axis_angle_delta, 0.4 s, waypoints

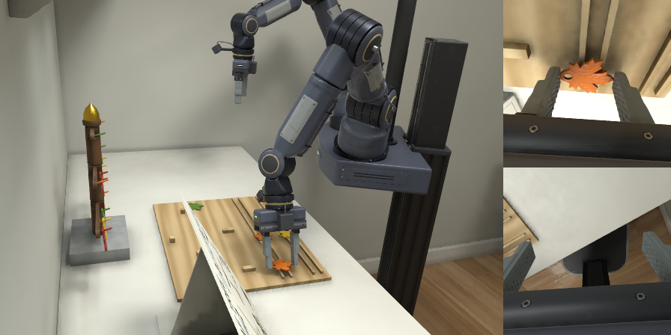R 446 4 286, 0 0 -100, 0 -100 0, 110. L 257 560 35, -15 31 -94, -91 -42 0, 53. Base. Camera 252 1440 591, 9 -93 -36, -99 -12 6

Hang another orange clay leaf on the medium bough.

right position: 0.0 0.0 0.0; rotation: 0.20 -0.98 0.01 0.1
left position: 9.9 1.3 5.9; rotation: 0.41 -0.91 0.01 26.4; gripper: 4.7
base: 0.0 0.0 0.0
